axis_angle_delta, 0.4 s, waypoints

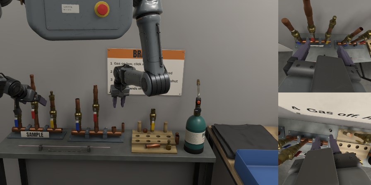R 378 -255 941, 32 -2 -95, -6 -100 0, 33. L 375 171 1006, 67 -42 -62, -53 -85 0, 94. Base. Camera -934 153 1472, 88 -36 -32, -37 -93 3

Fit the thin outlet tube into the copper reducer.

right position: 0.9 -3.3 -9.7; rotation: 0.01 -0.54 0.84 2.6
left position: 0.0 0.0 0.0
base: 0.0 0.0 0.0
